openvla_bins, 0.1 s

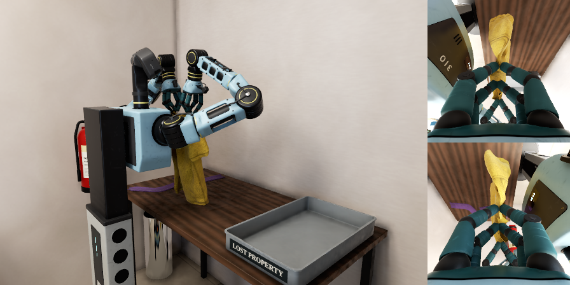R -99 -135 1241, -15 91 39, -77 14 -63, 0, tips 19 -7 132, 19 9 132, -19 6 131, -19 -5 132. L -178 -152 1330, 18 98 -1, 77 -14 63, 0, tips 18 9 131, 19 -7 132, -19 -8 131, -19 3 131. Base. Camera 562, 0 -98 -18

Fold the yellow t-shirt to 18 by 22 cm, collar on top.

128 137 130 126 127 130 0 128 129 128 128 127 128 128 128 128 128 128 128 129 138 130 127 128 129 0 128 128 128 128 129 128 128 128 128 128 127 128 128 128 128
